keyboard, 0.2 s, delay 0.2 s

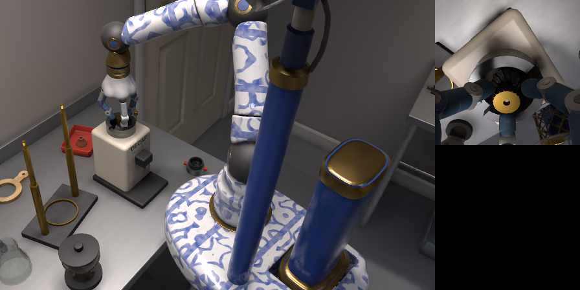R -182 820 991, 1 100 0, 99 -1 -15, 33, tips 0 -25 146, 21 12 146, -21 12 147. Base. Camera 1073, 7 67 74, 99 -11 0

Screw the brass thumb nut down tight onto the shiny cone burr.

> x12 thumb 0 3 0 index -2 -1 0 middle 3 -2 0
